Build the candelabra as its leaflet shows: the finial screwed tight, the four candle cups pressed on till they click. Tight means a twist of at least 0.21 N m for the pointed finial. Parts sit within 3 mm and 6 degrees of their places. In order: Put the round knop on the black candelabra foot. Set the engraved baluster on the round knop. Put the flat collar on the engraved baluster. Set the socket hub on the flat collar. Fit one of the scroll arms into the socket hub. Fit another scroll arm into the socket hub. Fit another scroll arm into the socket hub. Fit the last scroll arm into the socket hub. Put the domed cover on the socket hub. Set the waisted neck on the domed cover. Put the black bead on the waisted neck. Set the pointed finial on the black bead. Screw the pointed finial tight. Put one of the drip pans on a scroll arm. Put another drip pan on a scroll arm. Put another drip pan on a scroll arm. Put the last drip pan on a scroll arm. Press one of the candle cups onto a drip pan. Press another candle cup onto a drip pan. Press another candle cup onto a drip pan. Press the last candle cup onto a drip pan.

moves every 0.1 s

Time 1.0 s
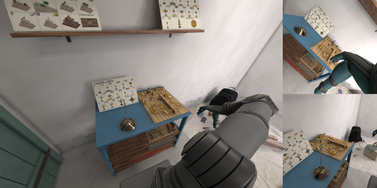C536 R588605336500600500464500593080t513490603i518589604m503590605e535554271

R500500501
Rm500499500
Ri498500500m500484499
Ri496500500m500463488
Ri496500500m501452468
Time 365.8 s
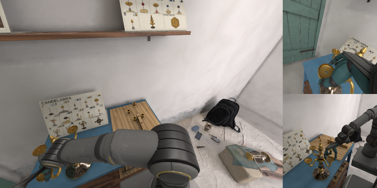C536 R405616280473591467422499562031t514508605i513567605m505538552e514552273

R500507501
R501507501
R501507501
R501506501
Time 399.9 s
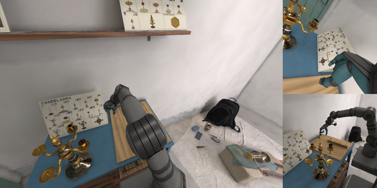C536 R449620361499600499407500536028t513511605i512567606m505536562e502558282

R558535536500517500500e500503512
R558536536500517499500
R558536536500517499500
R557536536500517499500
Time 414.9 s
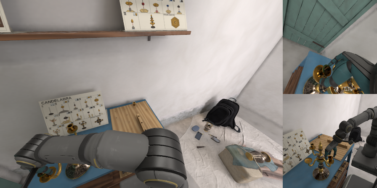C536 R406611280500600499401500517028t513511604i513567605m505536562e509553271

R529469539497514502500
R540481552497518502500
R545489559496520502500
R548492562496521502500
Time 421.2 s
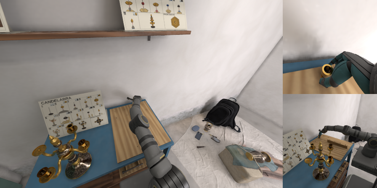C536 R481667436462591518541500591028t513511604i513567605m505536562e497607327

Rt500503500i500497500
Rt500505500i500495500
Rt500505500i500495500
Rt500505500i500495500
Rt500504500i500494500
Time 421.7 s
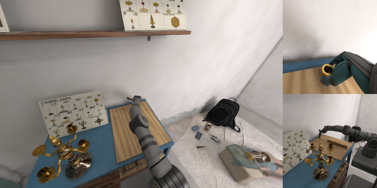C536 R481667436462591518541500591020t513516605i513561606m506536562e497607327

Rt500504500i500494500
Rt500504500i500494500
Rt500504500i500494500
Rt499500500i500498500
Rt500510498i501489497m500500499
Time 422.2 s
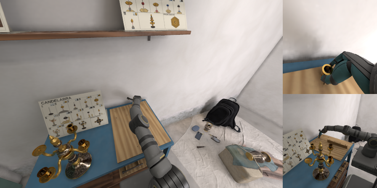C536 R481667436462591518541500591015t513519605i513556606m506536562e497607327

Rt501520494i503480492m500500498
Rt503528490i505474488m500500497
R499496499500499500500i505475489m500500497
R495480493500497500500t503528490i505475489m500500497
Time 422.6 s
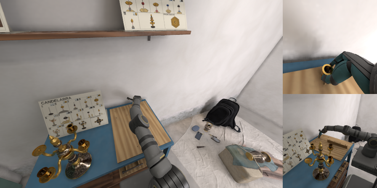C536 R481667436462591517541500591012t513520604i513554605m506536559e497607326

R488462484500493500500m500500497
R478453471500488501500e487449477
R468455459499483501500m500500497
R463460452499480500500
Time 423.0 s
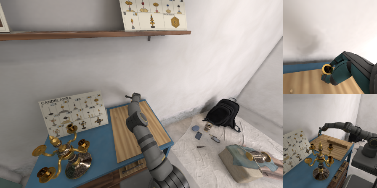C536 R476656429460591514532500595012t513520604i513554605m506536556e493595321

R459463448499478500500
R459464447500478500500t503527490m500501498
R458465446500478500500
R459465446499478500500
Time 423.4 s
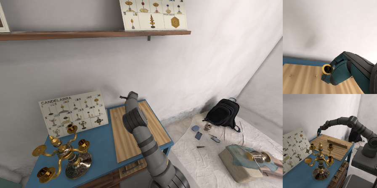C536 R463645413458591505510499599013t513520604i513554605m506537554e493579311

R458464446499477500500
R458464446499477500500
R458464447499477500500
R459464447499478500500
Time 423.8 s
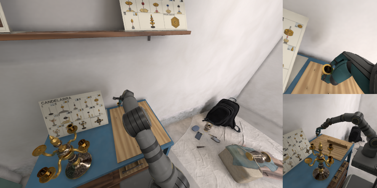C536 R451635396458591495487500599013t513520604i513554605m506537553e496569301

R459464447499478500500
R459464447500478500500
R459464447500478500500
R458464447500478500500
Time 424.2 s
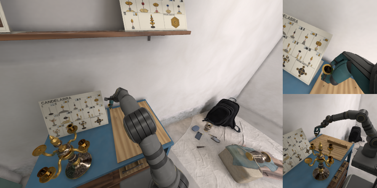C536 R438624380461591485465500594013t513520604i513554605m506537553e499563294

R458465447499478500500e501492481
R458465447499478500500
R458465447499478500500
R458465447500478500500
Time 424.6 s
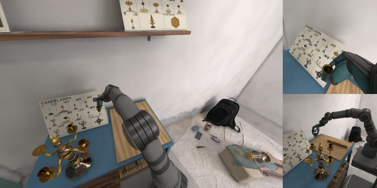C536 R424612364466591476443500582013t513520604i513554605m506537553e499560290

R458467447500478500500
R457469445500478500500
R457473444499478500500
R455478443499478500500
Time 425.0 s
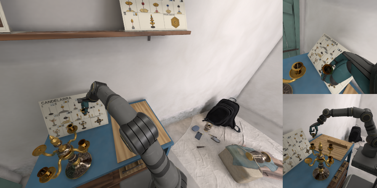C536 R412604347472591469426500568013t513520604i513554605m506537553e497561286

R455483442499478500500
R454490442499478501500
R454495441499478501500
R454504441499478501500
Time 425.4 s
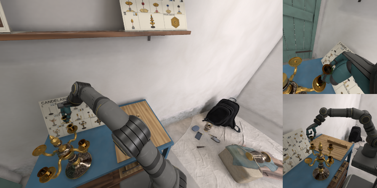C536 R397598329480591463412501548013t513520604i513554605m506537553e492563287

R454511442500478500500
R456516443500479500500
R458519446500480501500
R465521454499483501500
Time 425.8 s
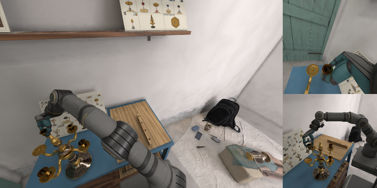C536 R384603311490591460404501527013t513520604i513554605m506537553e483570288

R473523464499487501500
R483518478
R492511489500496501500
hold
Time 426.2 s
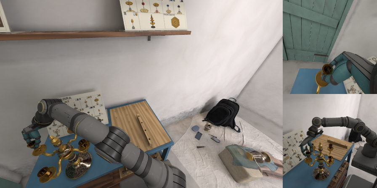C536 R377609302494591458401501516013t513520604i513554605m506537553e477576288

hold
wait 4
R501498502
hold
hold
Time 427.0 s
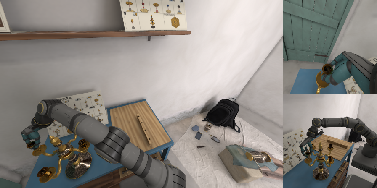C536 R377609302494591458401500515013t513520604i513554605m506537553e477576288

hold
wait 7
R501500500
R501503500
R501505501
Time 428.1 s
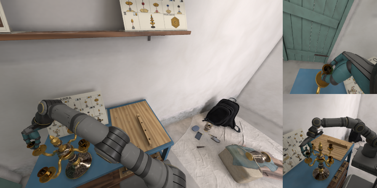C536 R377609302494591458401500515013t513520604i513554605m506537553e477576288

R501507501
R501507501
R501507501
R501506501
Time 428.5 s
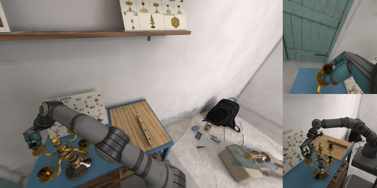C536 R377612302494591458401500515013t513520604i513554605m506537553e477576288

R501505501e497501497
R501505500
R501505500
R501505500
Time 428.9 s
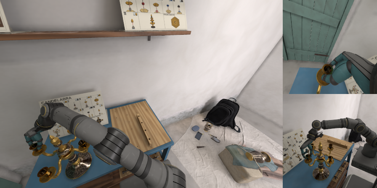C536 R377614302494591458401500515013t513520604i513554605m506537553e477576287

R501505501
R501505501
R501504500
R501504501
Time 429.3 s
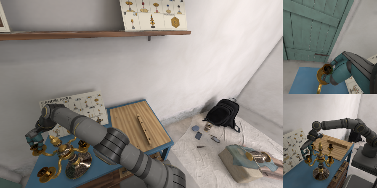C536 R377615302493591458401500515012t513520604i513554605m506537553e477576287

R501503501
R501504501
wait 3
R501499501500500500500
hold
hold
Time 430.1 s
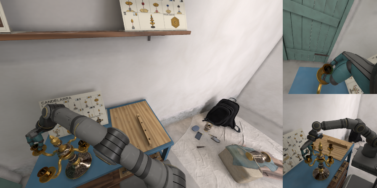C536 R376615302493591458401500515012t513521604i513555605m506537553e477576287

hold
R501499501
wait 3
Rt501523492i504478491
Rt500510498i501490498
Rt500499500i500501500
Rt500499500i500501500
Rt500498500i500501500
Rt500498500i500501500
Rt500496500i500504500
Rt500492500i501511500m500499504
